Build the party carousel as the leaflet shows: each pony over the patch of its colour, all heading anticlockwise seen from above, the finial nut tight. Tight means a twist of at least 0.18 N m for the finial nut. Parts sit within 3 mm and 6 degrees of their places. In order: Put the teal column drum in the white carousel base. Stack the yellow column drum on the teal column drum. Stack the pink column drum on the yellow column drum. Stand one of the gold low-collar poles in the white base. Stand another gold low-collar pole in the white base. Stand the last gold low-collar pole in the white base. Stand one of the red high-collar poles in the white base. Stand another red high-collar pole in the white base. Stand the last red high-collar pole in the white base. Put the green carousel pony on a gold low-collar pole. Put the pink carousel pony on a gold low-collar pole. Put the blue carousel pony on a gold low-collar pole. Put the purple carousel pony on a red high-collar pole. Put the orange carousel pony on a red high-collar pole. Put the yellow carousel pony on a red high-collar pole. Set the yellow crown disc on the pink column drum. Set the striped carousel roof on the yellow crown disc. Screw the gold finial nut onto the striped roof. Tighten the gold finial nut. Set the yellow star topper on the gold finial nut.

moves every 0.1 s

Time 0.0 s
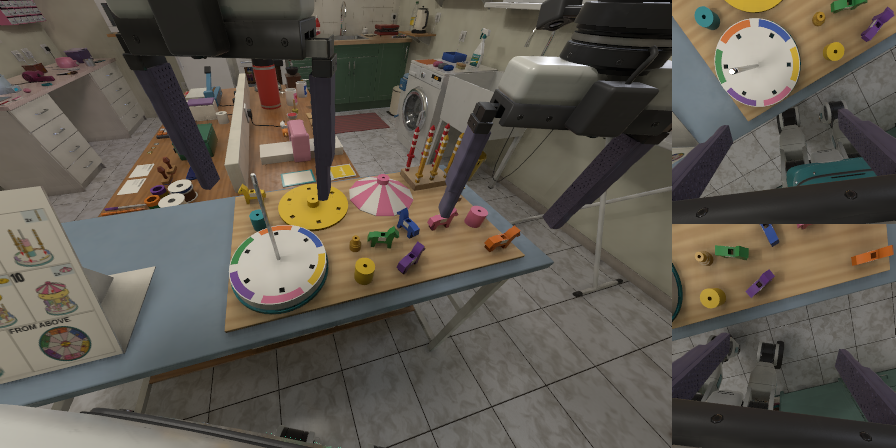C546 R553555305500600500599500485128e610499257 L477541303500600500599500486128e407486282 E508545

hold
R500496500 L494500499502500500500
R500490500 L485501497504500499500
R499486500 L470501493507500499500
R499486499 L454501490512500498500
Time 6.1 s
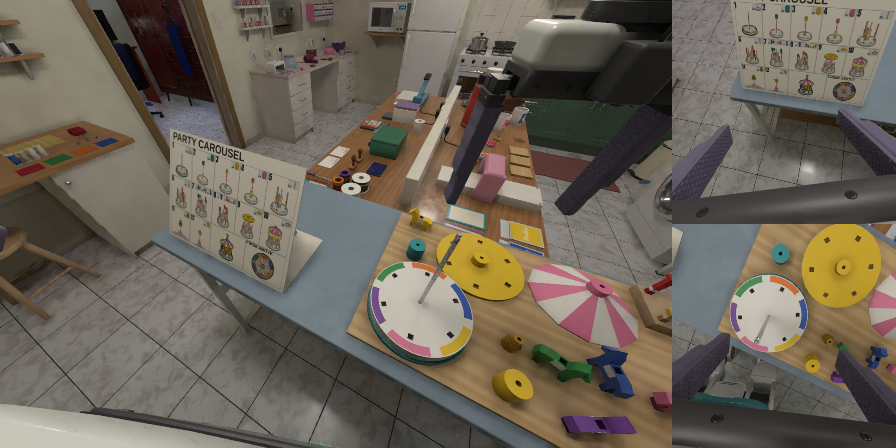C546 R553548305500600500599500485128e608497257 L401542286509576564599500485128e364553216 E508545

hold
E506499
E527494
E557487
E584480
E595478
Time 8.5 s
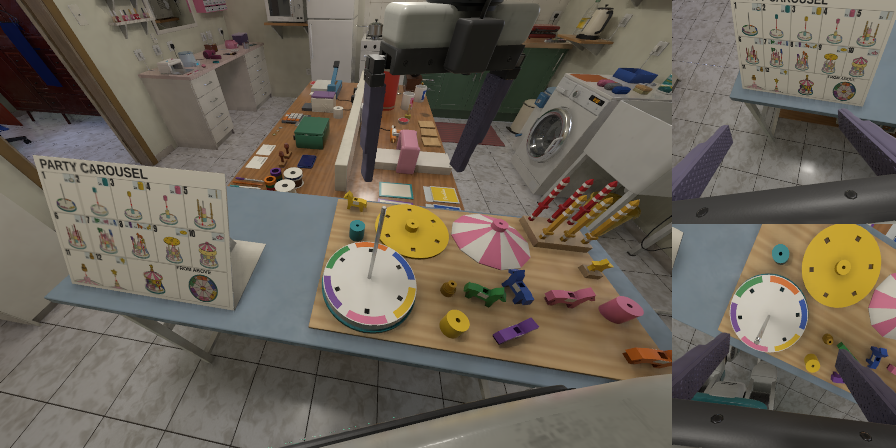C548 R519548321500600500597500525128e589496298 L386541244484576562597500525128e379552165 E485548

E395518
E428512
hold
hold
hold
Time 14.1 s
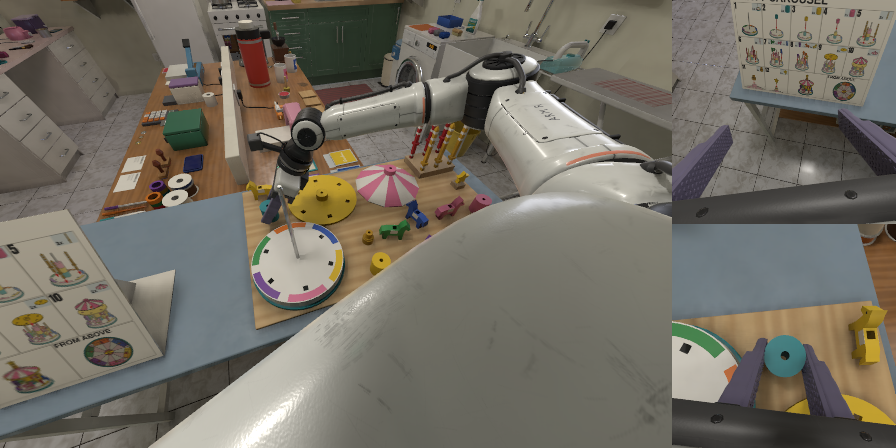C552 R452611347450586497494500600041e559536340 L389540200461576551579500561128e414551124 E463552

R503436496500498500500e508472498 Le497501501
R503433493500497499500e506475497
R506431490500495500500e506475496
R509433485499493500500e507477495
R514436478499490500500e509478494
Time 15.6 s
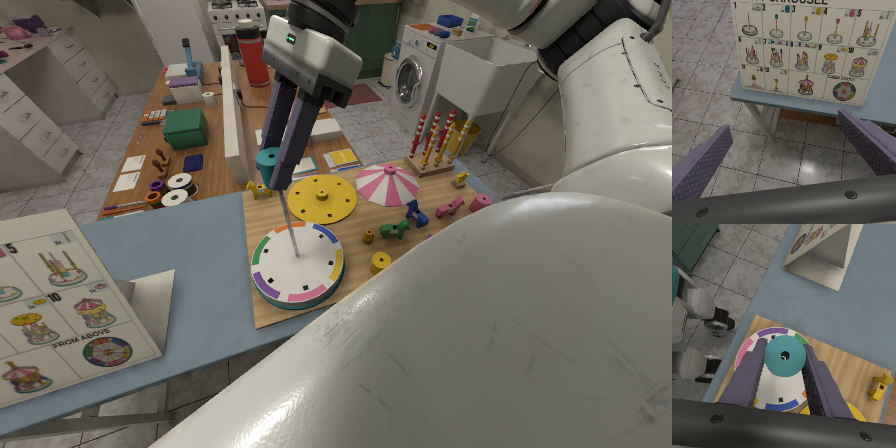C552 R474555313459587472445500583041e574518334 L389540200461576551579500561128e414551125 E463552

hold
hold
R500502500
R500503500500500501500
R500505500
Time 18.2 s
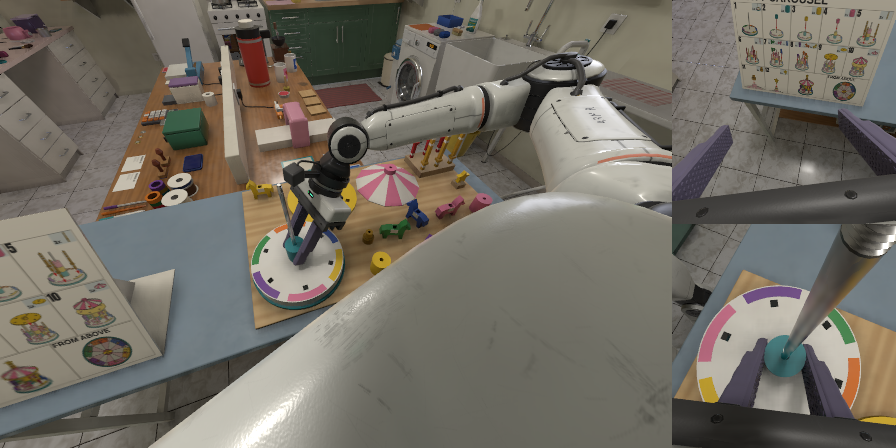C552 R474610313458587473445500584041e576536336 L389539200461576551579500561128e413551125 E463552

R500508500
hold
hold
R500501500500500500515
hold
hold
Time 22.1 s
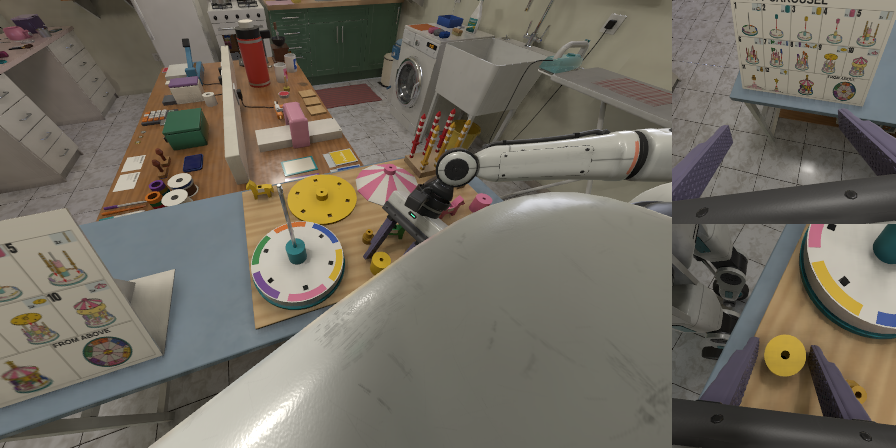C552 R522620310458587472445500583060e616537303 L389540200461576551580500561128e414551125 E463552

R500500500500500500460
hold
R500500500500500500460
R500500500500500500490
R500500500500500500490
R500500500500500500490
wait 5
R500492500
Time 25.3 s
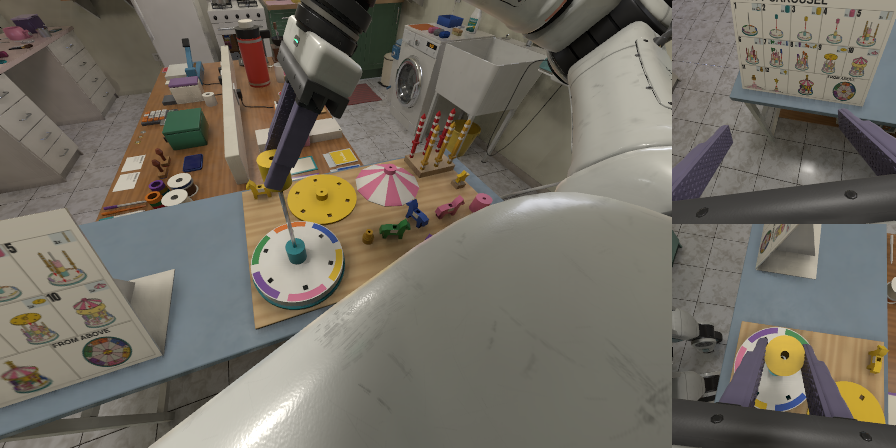C552 R474554314452586484468500595040e577518333 L389539200461576551580500561128e413551125 E463552

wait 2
R500499499
R500500499
R500502499
R500505500
R500506500
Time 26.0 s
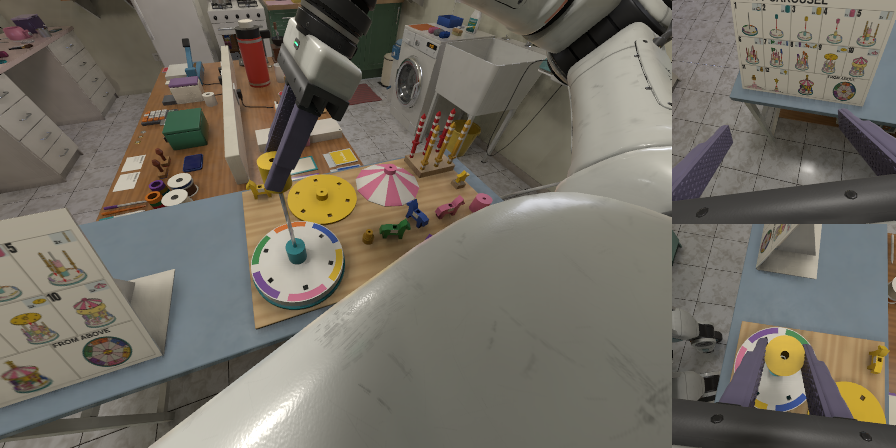C552 R474555314452586484468500595040e577518333 L389539200461576551579500561128e413551125 E463552

R500505500
R500503500
hold
hold
R500501500
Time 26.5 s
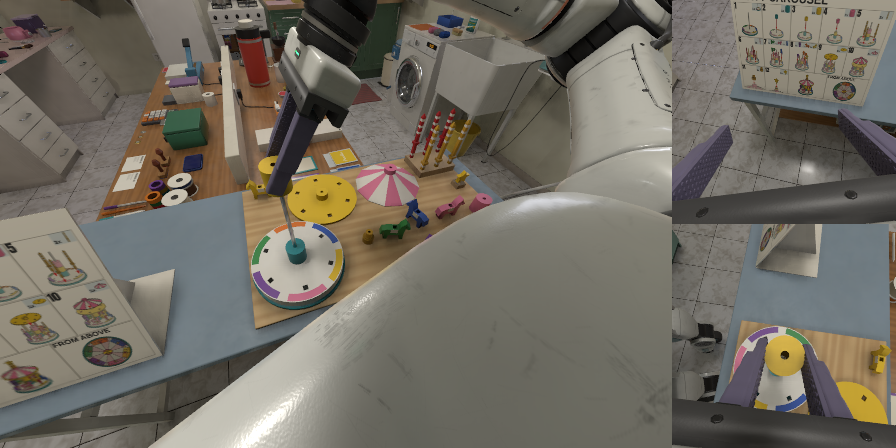C552 R474557314452586484468500595040e578519333 L389539200461576551579500561128e413551125 E463552

R500506500
R500513500
R500524500
R500534500500501500500
R500541500e504512500
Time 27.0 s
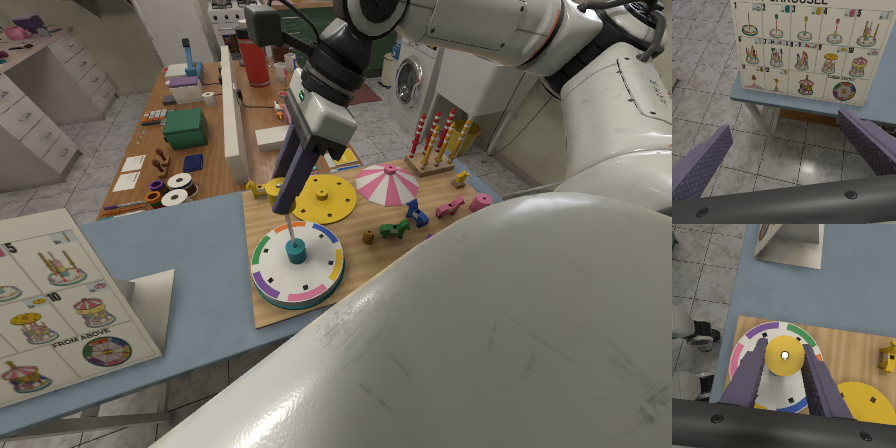C552 R474569314453587484469500595040e579523334 L389539200461576551580500561128e413551125 E463552

R500543500e503512500
R500544500e504512500
R500543500
R500541500
R501537500
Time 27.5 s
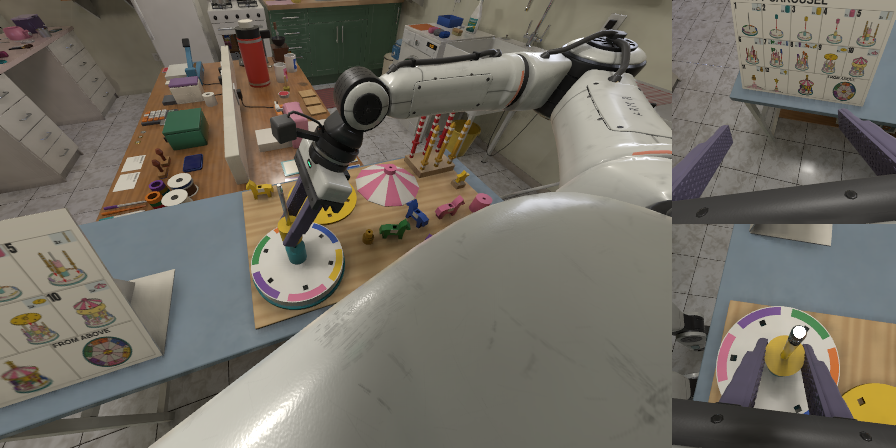C552 R474593314452586484469500595040e580530334 L389539200461576551579500561128e413551125 E463552

R501527500
R500517500
R500508500
hold
hold
R500500500500500499516
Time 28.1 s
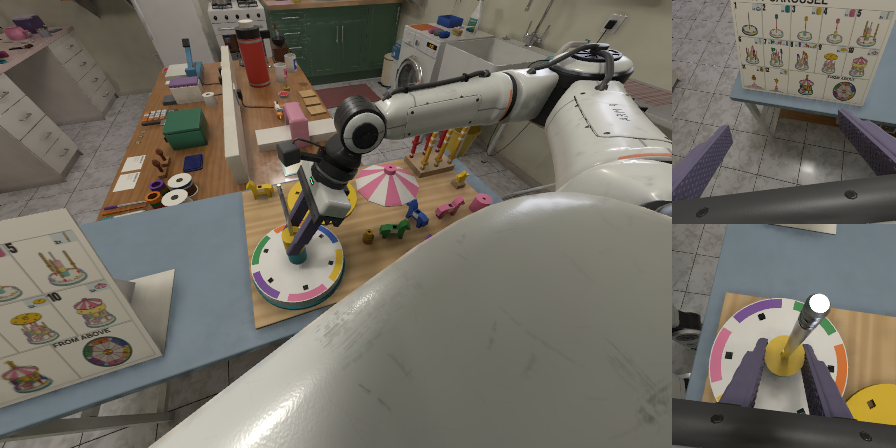C552 R474599314452586484469500595040e580533334 L389539200461576551580500561128e414551125 E463552

hold
hold
hold
hold
hold
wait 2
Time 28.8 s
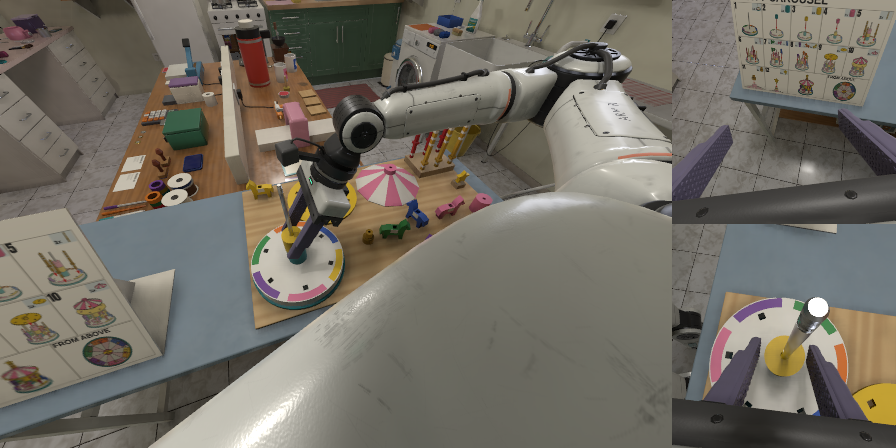C552 R474599314453587484469500595056e580533334 L389539200461576551579500561128e413551125 E463552

R504494501
R509489503
R521487508
R535489513
R549492517
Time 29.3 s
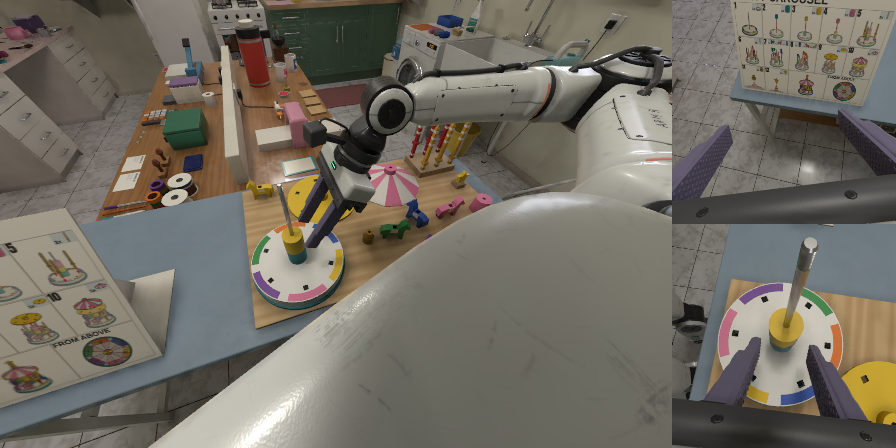C552 R486594318453587485469500595056e590533329 L389540200461576551580500561128e414551125 E463552

R557495520500499500504
R560498522
R561499522
R561500522
R561501522e526508458
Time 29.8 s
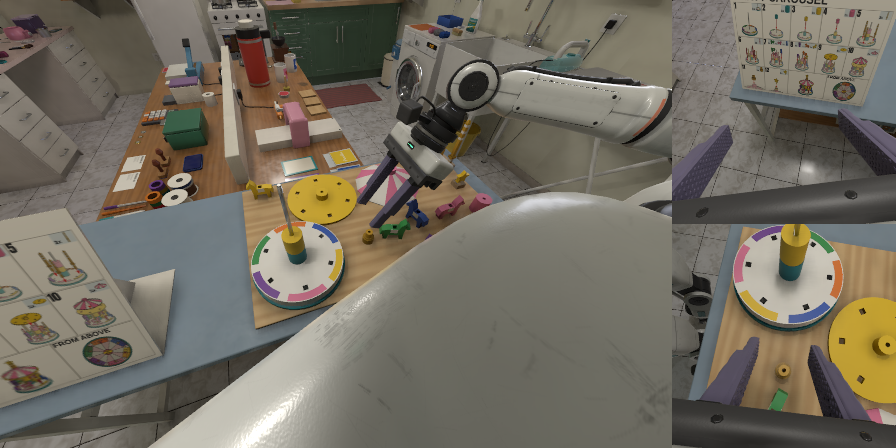C552 R518592330452587484468500595060e614536305 L389539200461576551580500561128e413551125 E463552

R561502523e520510464
R561503523e515508469
R562503523e512505473
R561503523e508503480
R560504522500500499500e505503486
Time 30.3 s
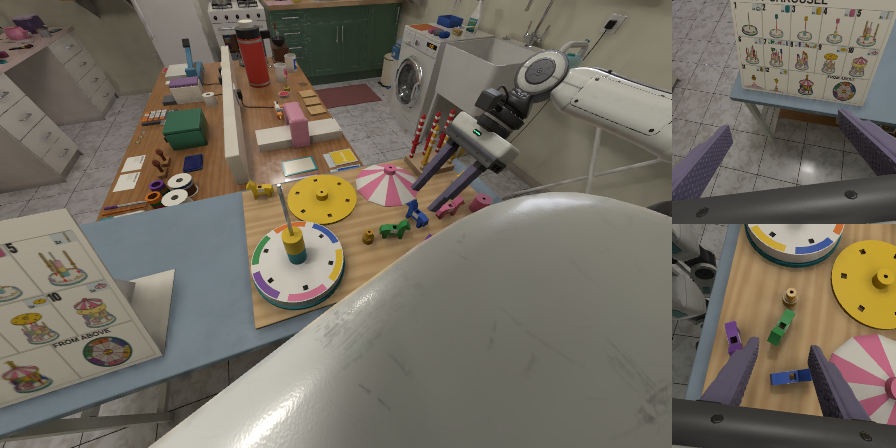C552 R551593342452586484468500595060e622540289 L389540200461576551580500561128e414551125 E463552

R560504523
R559505522
R558505522
R557506521
R555508521
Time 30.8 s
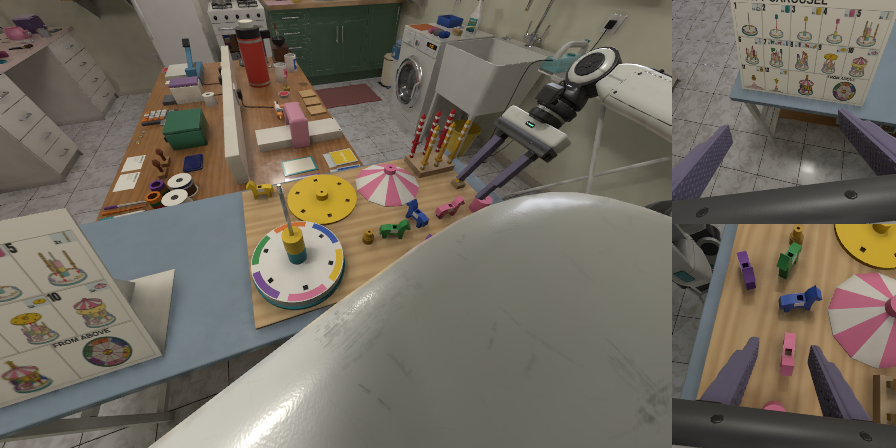C552 R582596353452586484468500595060e622539288 L389539200461576551580500561128e413551125 E463552

R551511520e494499515
R544513517e492502518
R529514512e494500514
R515513507
R506509503
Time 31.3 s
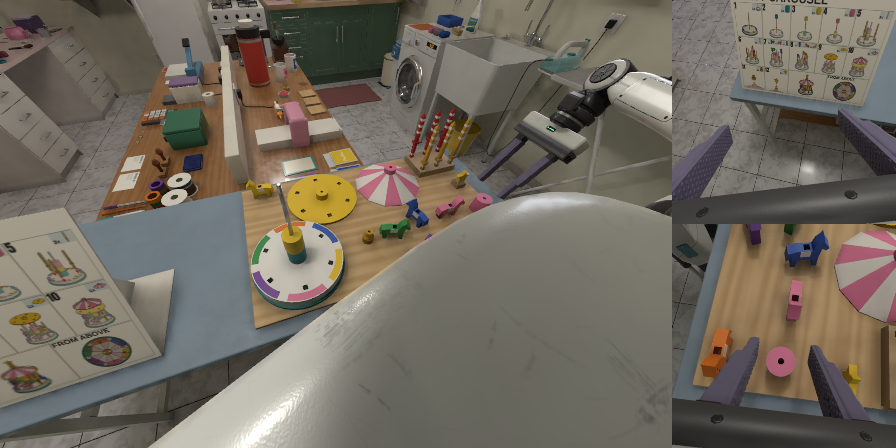C552 R599602359452586484468500595060e619539296 L389539200461576551580500561128e413551125 E463552

hold
hold
hold
R500505499
R500511499500501500500
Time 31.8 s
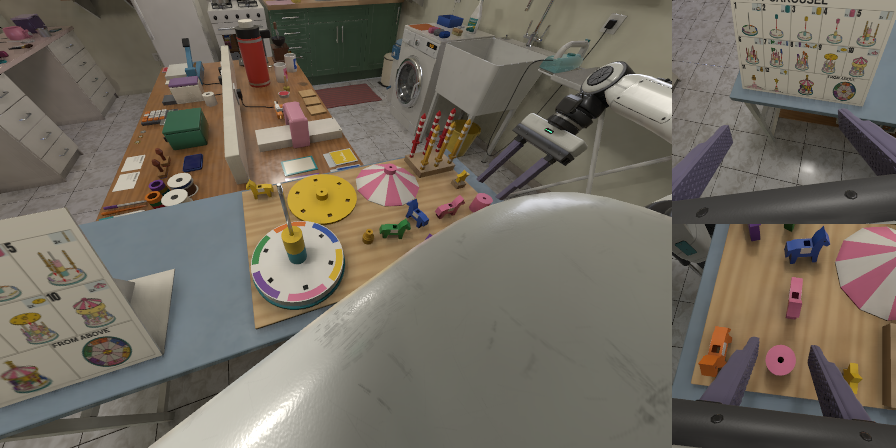C552 R599604359453587484468500595060e619539296 L389539200461576551580500561128e413551125 E463552

R500520499
R501527500
R501529500
R501527500
R501520500
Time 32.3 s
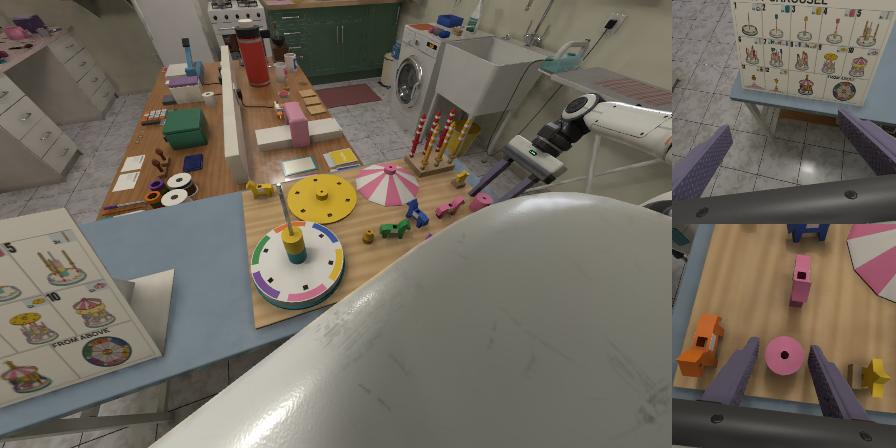C552 R599617359452587484469500595060e618539298 L389539200461576551580500561128e413551125 E463552

R500512500
R500506500
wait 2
R500499500500500500460
R500500500500500500460
R500500500500500500460
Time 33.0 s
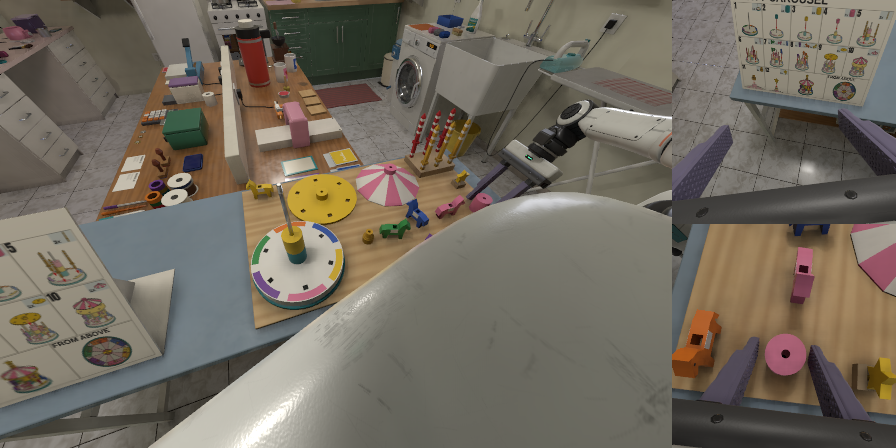C552 R599620359453587484469500595060e618539299 L389539200461576551579500561128e413551125 E463552

hold
R500500500500500500460
hold
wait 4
R500491500
R498479500
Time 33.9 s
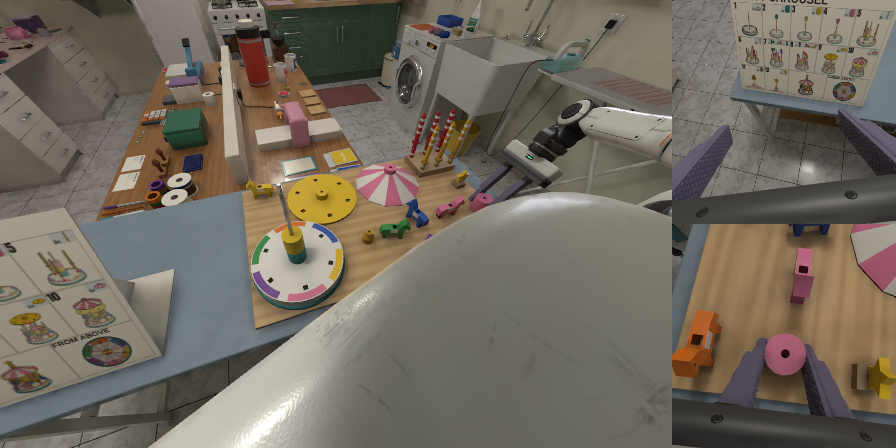C552 R599618359452587485469500595041e618539298 L389539200461576551579500561128e413551125 E463552

R489464496
R478453492
R467451488e507503483
R458454484
R451459482
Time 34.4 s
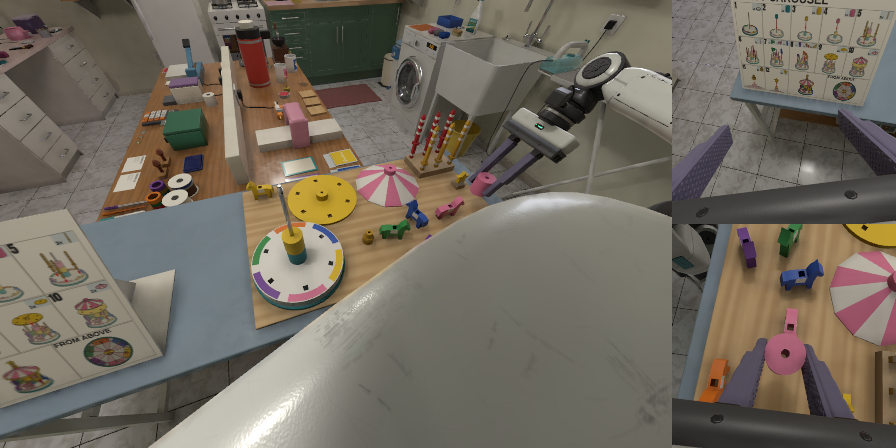C552 R586596354453587486469499595041e622540289 L389540200461576551579500561128e414551125 E463552

R447463481
R444467480
R442470479
R441472479e496501511
R441474479
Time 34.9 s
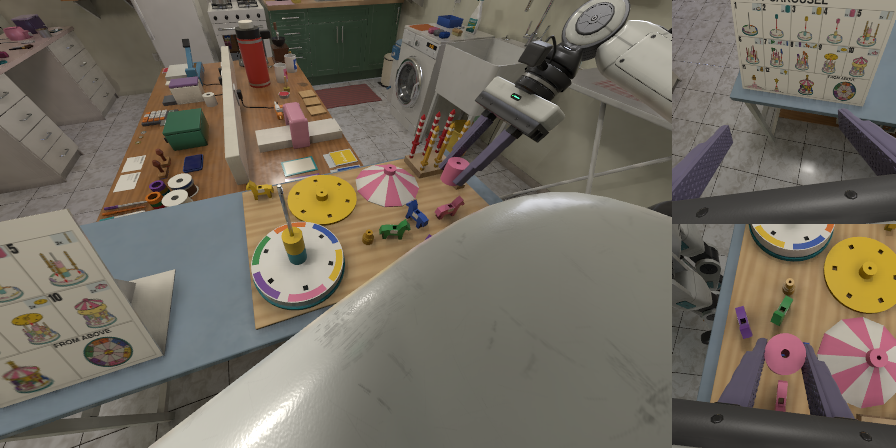C552 R556578344454587486469499595041e622539290 L389540200461576551579500561128e414551125 E463552

R440475479
R439477479
R439478478499499501500
R439479478
R440479479
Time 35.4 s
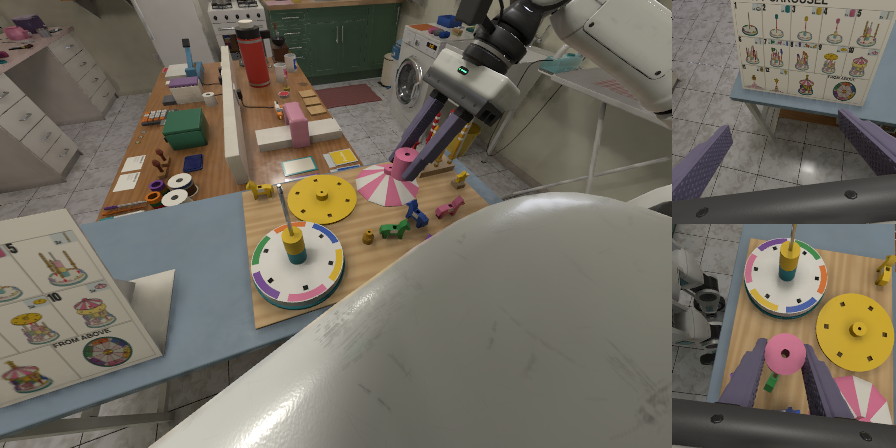C552 R524566332454587485469500595040e614535305 L389540200461576551579500561128e414551125 E463552

R441480479
R442481479
R443482479
R444483480e455481534
R445485480e453479529
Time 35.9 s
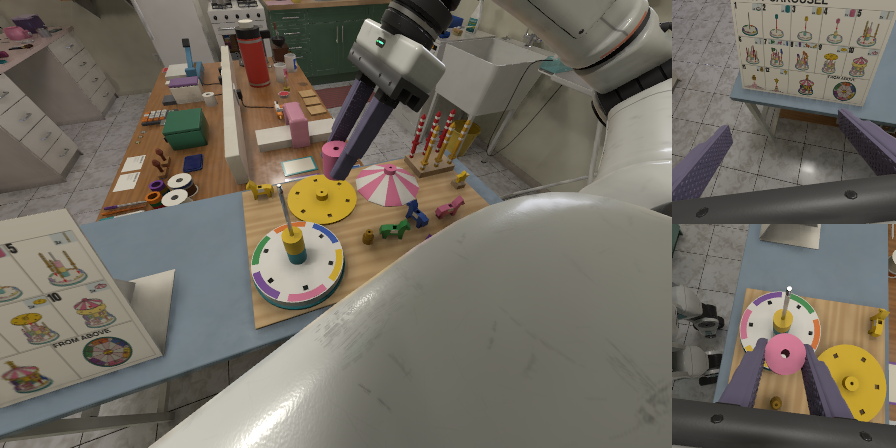C552 R493556321454587485469500595040e593528326 L389540200461576551579500561128e414551125 E463552

R449489482e455481523
R456494485e460486517
R471501490
R486506495
R496506499
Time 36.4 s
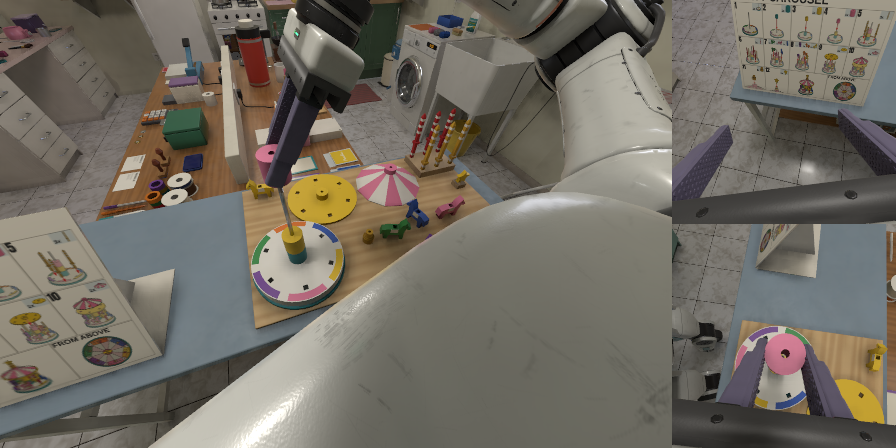C552 R474553314453587485469500595040e576521335 L389539200461576551579500561128e413551125 E463552

hold
hold
hold
hold
R501501500
R501502500
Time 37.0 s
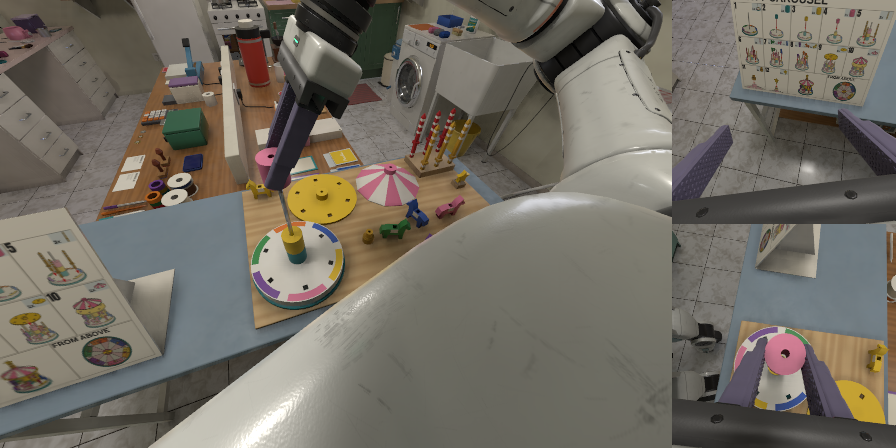C552 R474554314453587484469500595040e576521335 L389539200461576551580500561128e413551125 E463552

R501503500
R500505500
R500506500
R500506499
R500504499
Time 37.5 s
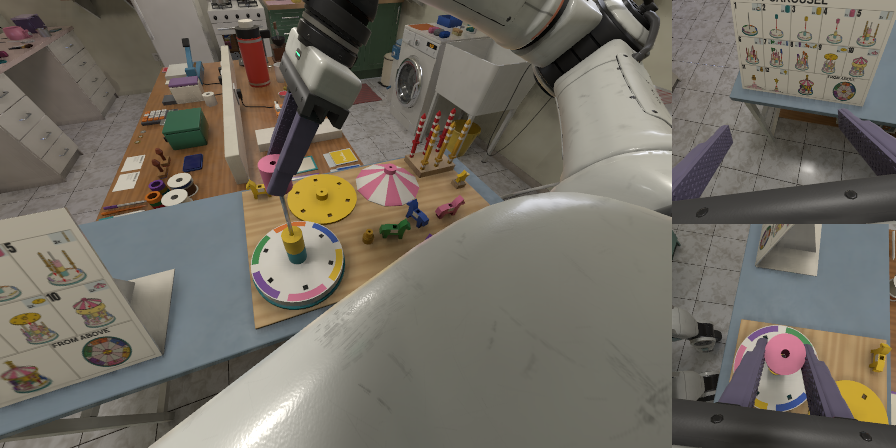C552 R474557314453587484469500595040e576523334 L389539200461576551579500561128e413551125 E463552

hold
hold
R500501501
R500505501
R500512500
R500523499
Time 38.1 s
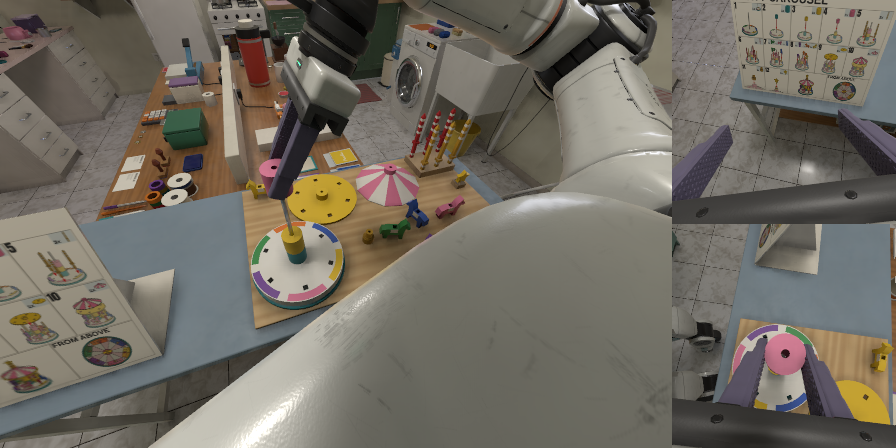C552 R474560314453587484469500595040e577524334 L389539200461576551579500561128e413551125 E463552

R500533500
R500540500
R501542500e507511498
R501540500
R500535500
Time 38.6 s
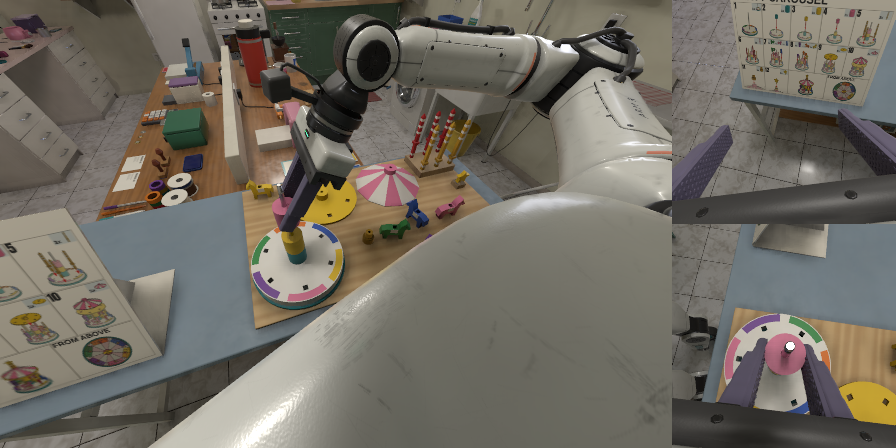C552 R474581314453587484468500595040e580531334 L389539200461576551580500561128e413551125 E463552

R500526500
R500516500
R500507500
hold
hold
R501500500500499500516
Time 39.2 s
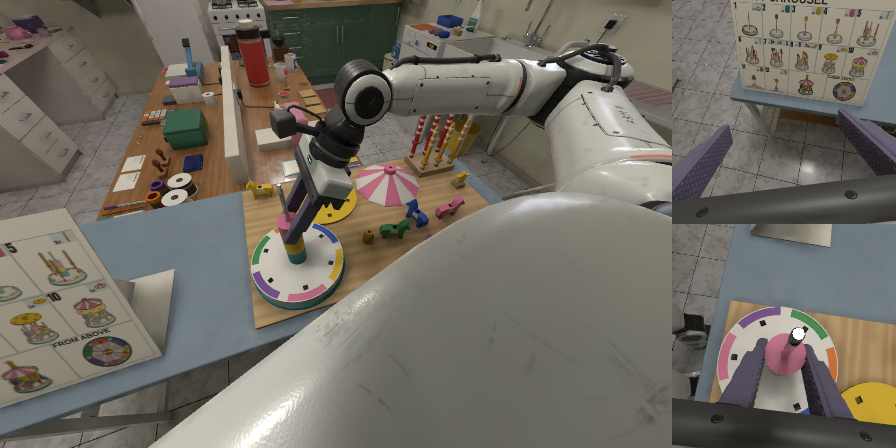C552 R474589314453587484469500595040e580534334 L389539200461576551579500561128e413551125 E463552

hold
hold
hold
hold
hold
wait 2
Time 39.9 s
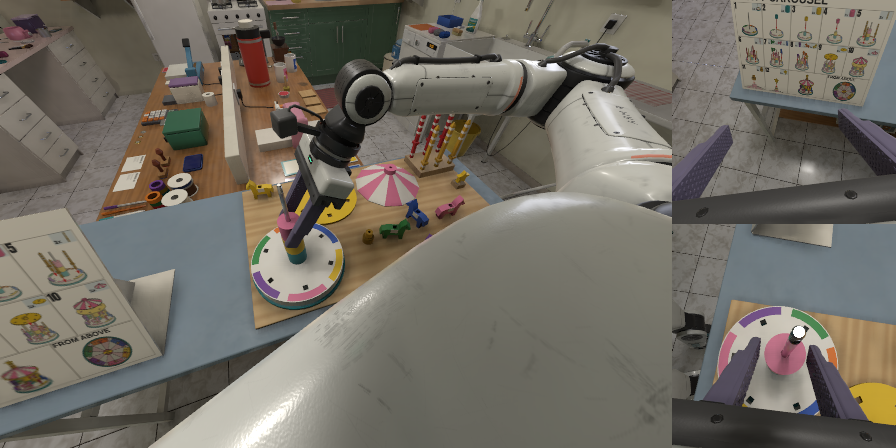C552 R474589314453587484468500595056e581534334 L389539200461576551579500561128e413551125 E463552

R504492501
R511483504
R524472511500501499500
R537466517500500498472
R548469524501500496500
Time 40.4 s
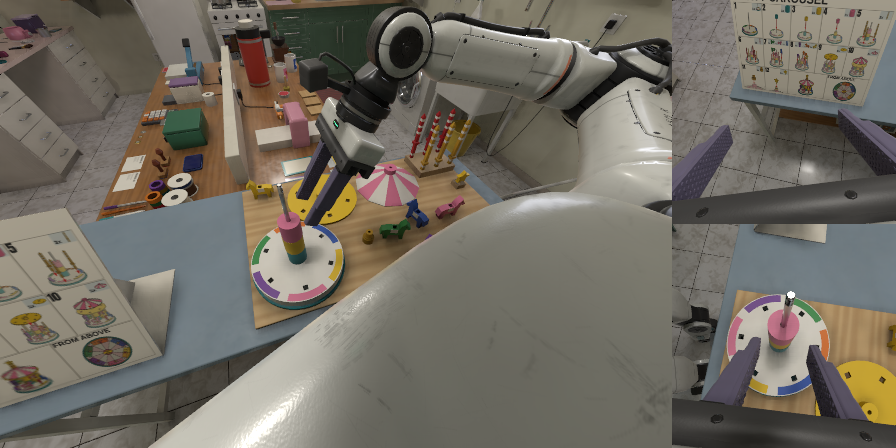C552 R487576320454588485468500595056e589532329 L389539200461576551580500561128e413551125 E463552

R556477529502500494500
R559486532502500493500
R560493534502500493500
R560497536502500492500
R559499539502500491500
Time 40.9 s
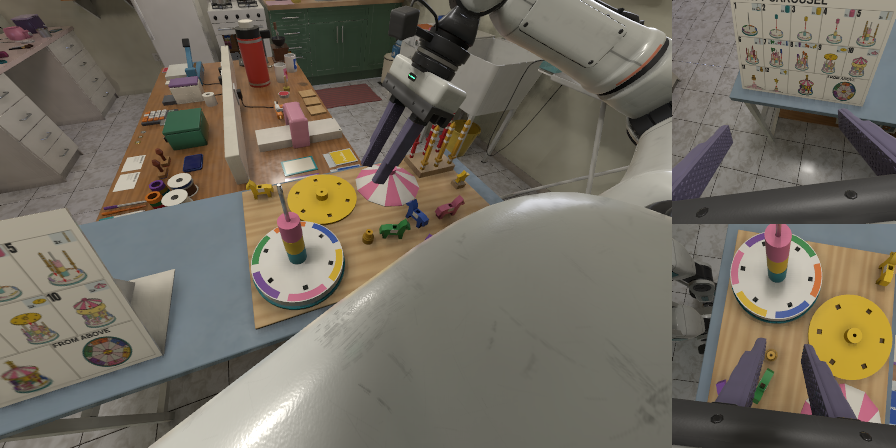C552 R518570338465593488468500595033e605533316 L389539200461576551580500561128e413551125 E463552

R556500543503500491500
R554500546503500492500
R551500549503500492500
R548500552503500491500
R544500556503500491500
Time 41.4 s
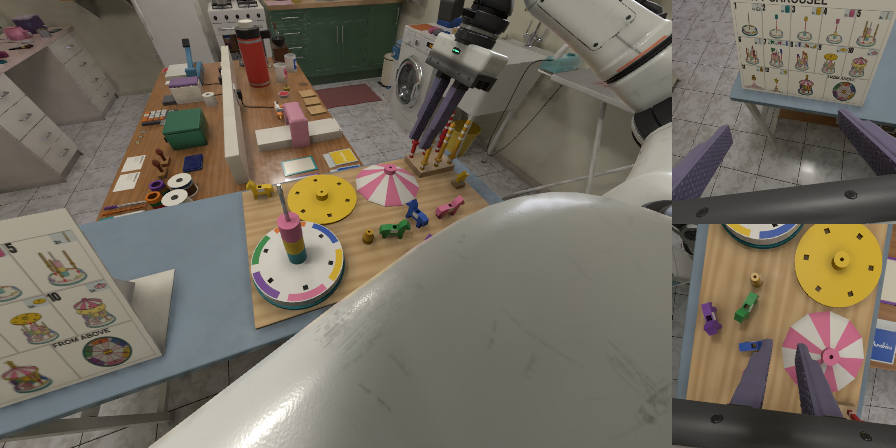C552 R546570364478597492468500595028e606533315 L389539200461576551580500561128e413551125 E463552

R541500558503501491500e481493519 Le500499500
R538501558503501492500e477491521
R536502558504500492500e473490522
R533507554504500492500
R529511547504500493500
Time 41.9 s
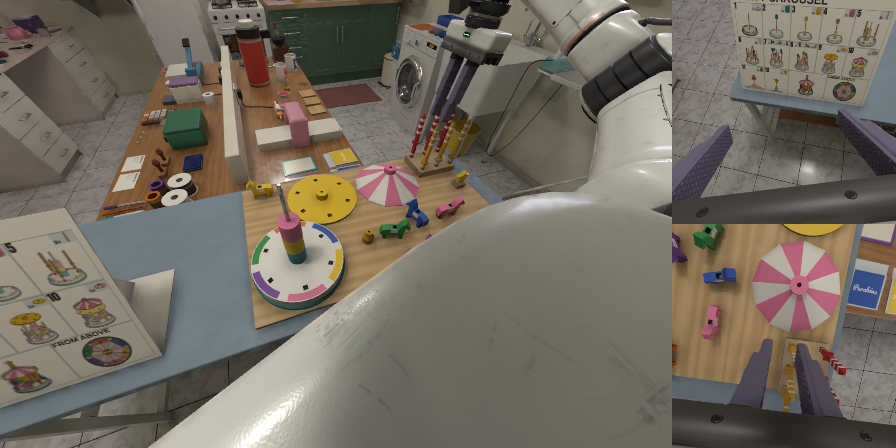C552 R565571393489599496468501595028e593529326 L389539200461576551580500561128e413551125 E463552

R519515531503500495500
R510515516502500496500
R504510507
hold
hold
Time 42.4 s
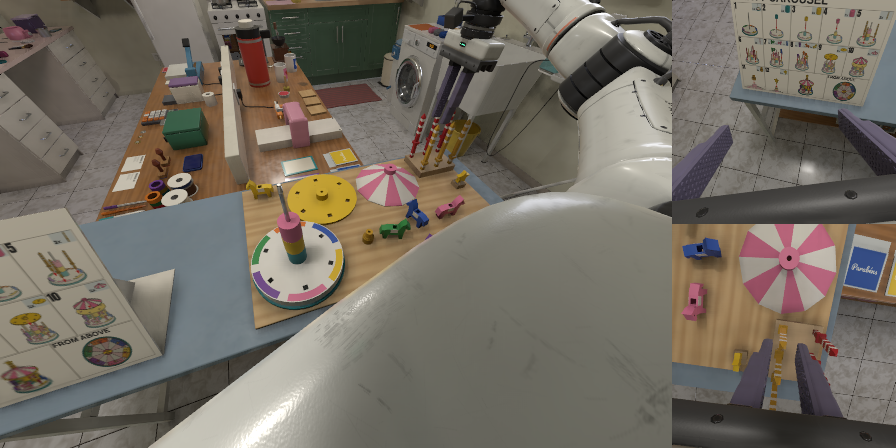C552 R568576399493600497468500595028e588529330 L389539200461576551579500561128e413551125 E463552

hold
R501505499
R501510499
R500519499
R499526500
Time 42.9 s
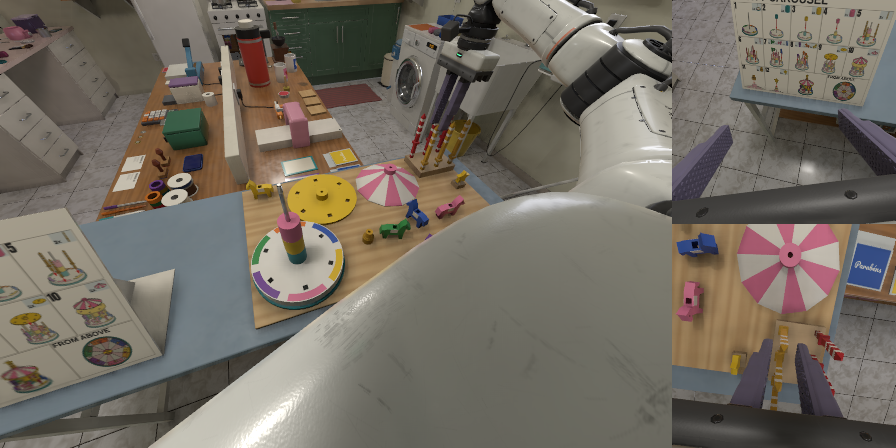C552 R569582399494600498468500595028e589530329 L389539200461576551580500561128e413551125 E463552

R500529500
R501526500
R500519500
R499512500
hold
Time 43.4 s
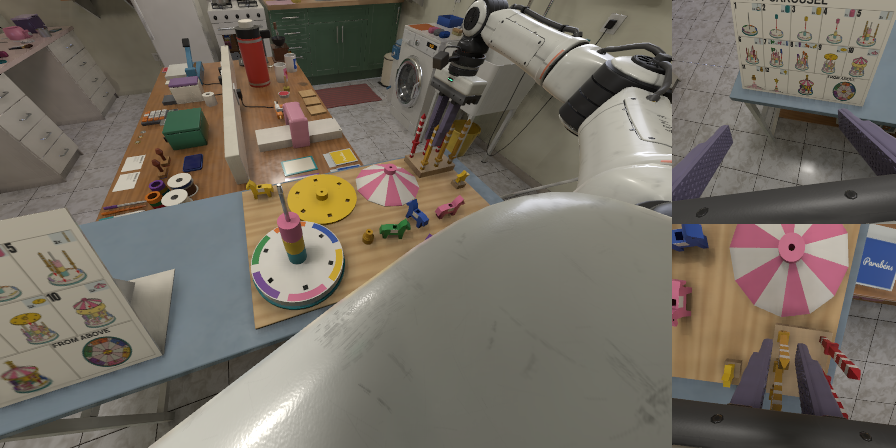C552 R568593399494600498468500595028e591534328 L389539200461576551580500561128e413551125 E463552

R500501500
hold
R500500500500501500472
hold
hold
hold
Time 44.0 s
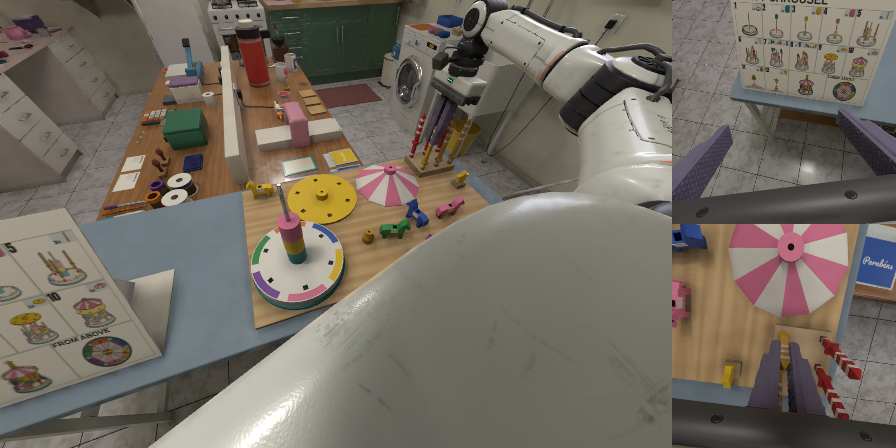C552 R568593399494600498469500595009e591534328 L389539200461576551579500561128e413551125 E463552

hold
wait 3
R500491500
R500481500
R496470497
R489464493500501500500
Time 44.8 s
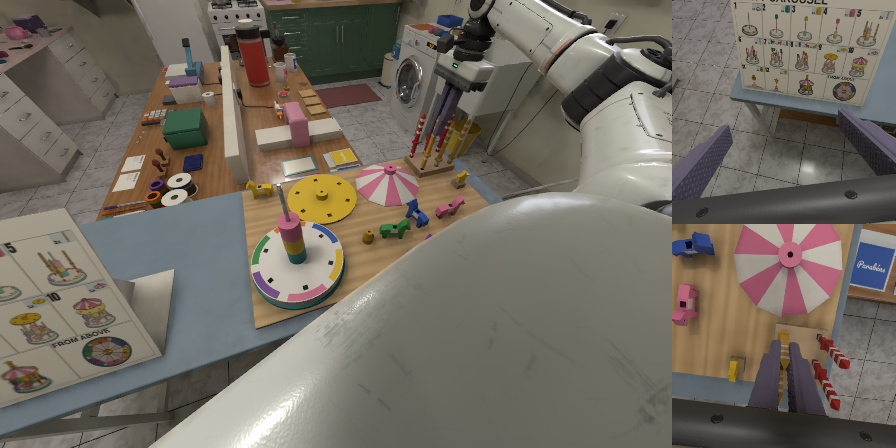C552 R567583398493600498469500595009e591532328 L389539200461576551579500561128e413551125 E463552

R475466483500503500500e503490497
R461472472500505500500
R452480465499506500500
R449488462499507501500
R447494461499507501500
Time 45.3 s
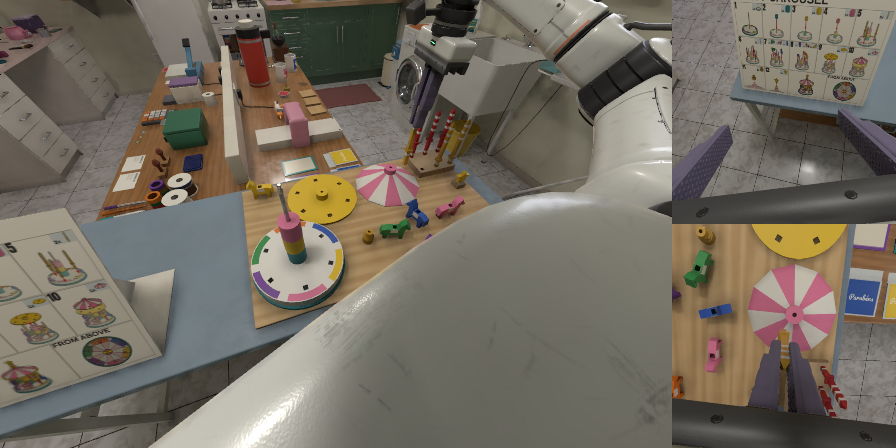C552 R545571382494600500480498598009e593530327 L389539200461576551579500561128e413551125 E463552

R446497461498507501500
R445499461498507501500
R445500461499507501500e485496509
R446502461499507501500e480493511
R446503461499507501500e474493513
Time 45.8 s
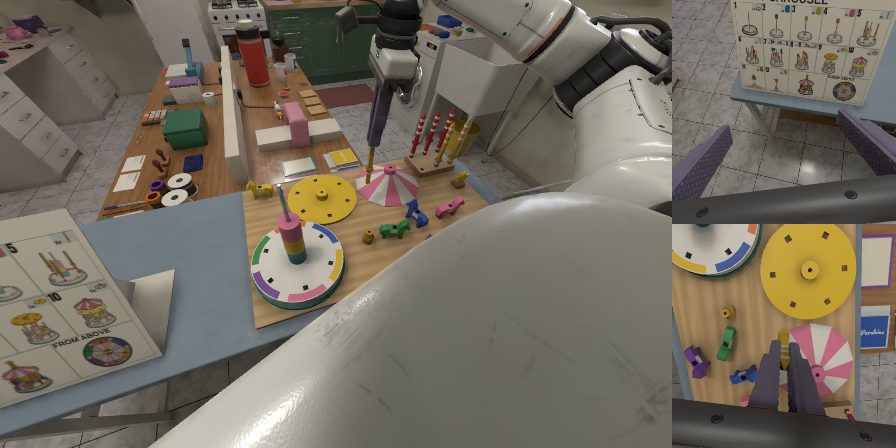C552 R516571361494600501493499600009e586529331 L389540200461576551579500561128e414551125 E463552

R445504461499507501500
R446504462499507501500
R447505462499507500500
R448505463499507500500
R449505464499507501500e456494509
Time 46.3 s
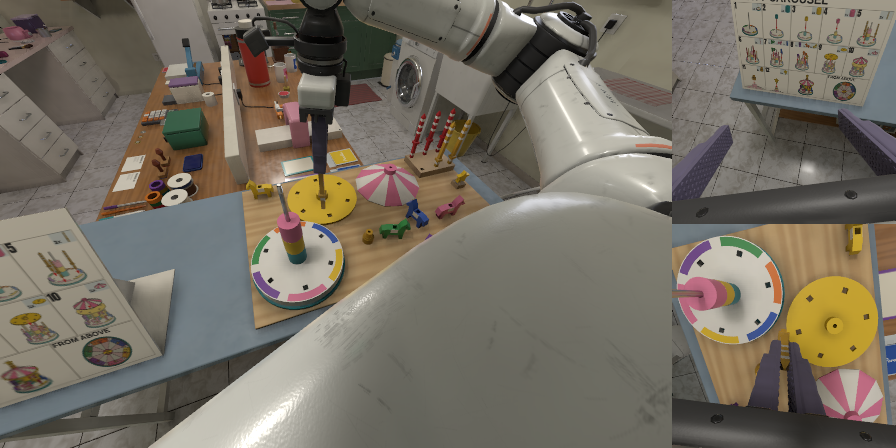C552 R487573340494600501506499600009e566526338 L389539200461576551579500561128e413551125 E463552

R450506464499506501500e455493506
R451507465500506501500e454493503
R452508466500506501500
R456510469500506501500
R462512473500505501500
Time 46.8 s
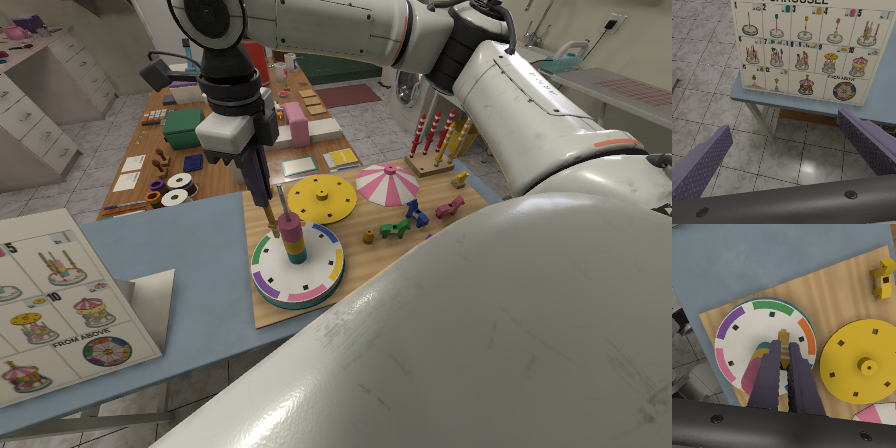C552 R462578322494600502518499598009e540523339 L389539200461576551579500561128e414551125 E463552

R475513482500504501500
R488512491
R496508497
hold
hold
hold
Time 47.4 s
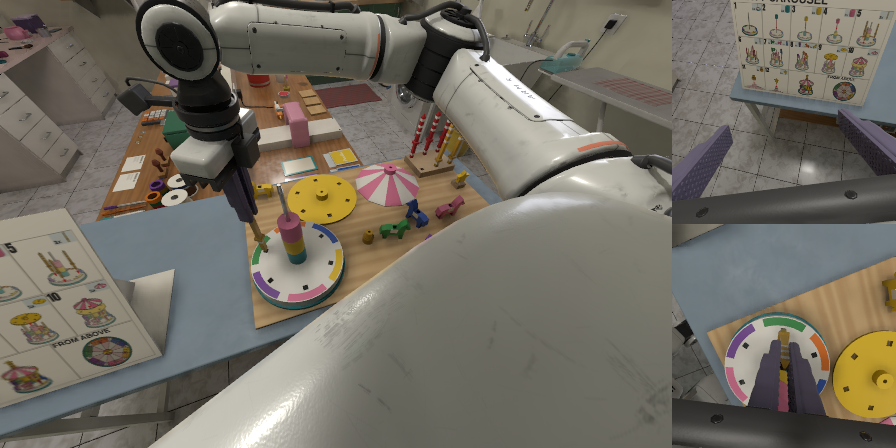C552 R457582318493600502520500598009e533525338 L389539200461576551579500561128e414551125 E463552

hold
R501500501499500499500
R501502501
R500504500
R500506500
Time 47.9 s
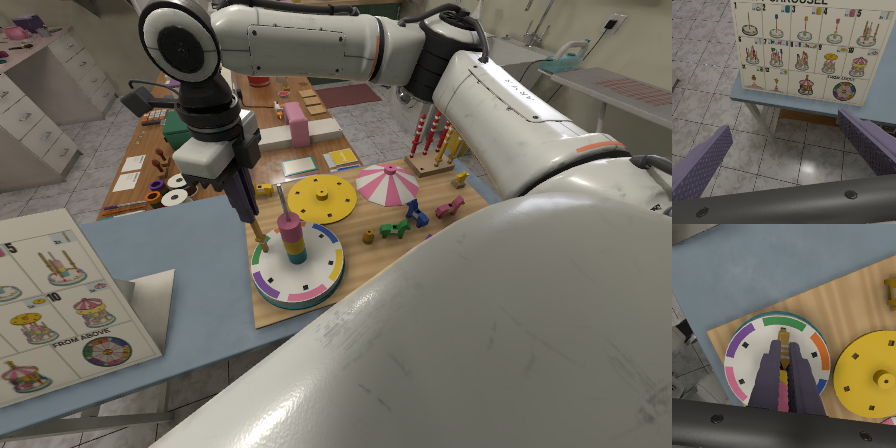C552 R457583319494600501520500598009e533526338 L389539200461576551579500561128e414551125 E463552

R500506500
R500506500
R501506500
R501505500
R500505500
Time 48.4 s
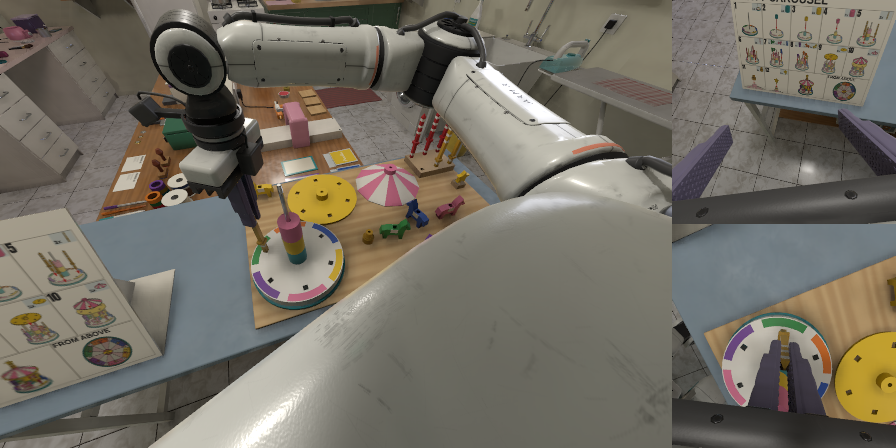C552 R457586319493600501520500598009e533527338 L389539200461576551579500561128e413551125 E463552

R500506500
R500506500
R500506500
R501506500
R501504500
